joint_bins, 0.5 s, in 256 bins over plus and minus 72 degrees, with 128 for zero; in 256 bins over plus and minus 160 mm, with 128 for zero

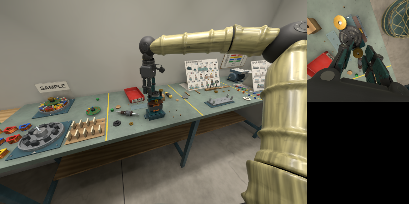R joints 137 39 60 105 124 85 6, 677 -148 205, 2 0 -100, -76 65 -1, 33. Torso joints 430. Base. Head -15 33. Camera 136 -24 479, 81 -22 -54, -27 -96 0

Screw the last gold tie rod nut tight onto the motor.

117 132 143 128 121 137 31 76 128 128 128 128 128 128
